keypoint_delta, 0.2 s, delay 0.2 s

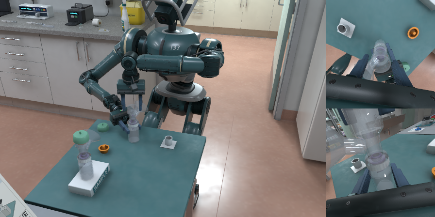R -131 735 1108, 57 22 -79, -81 -1 -58, 49. L -130 626 1105, -1 100 1, -100 -1 -1, 57. Base. Camera 796, 0 50 87, 100 0 0

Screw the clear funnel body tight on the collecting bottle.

R500500500488500492511501509 L500501500525500498475499501
